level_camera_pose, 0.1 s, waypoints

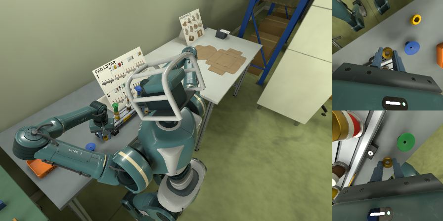R -64 869 848, 0 100 0, 98 0 22, 27. L -259 816 593, 0 100 0, -98 0 -22, 27. Base. Camera 1734, 5 71 70, 100 -7 0
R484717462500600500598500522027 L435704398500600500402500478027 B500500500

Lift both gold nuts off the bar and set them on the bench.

R484725462500600500599500517000 L437719394500600500416500554000
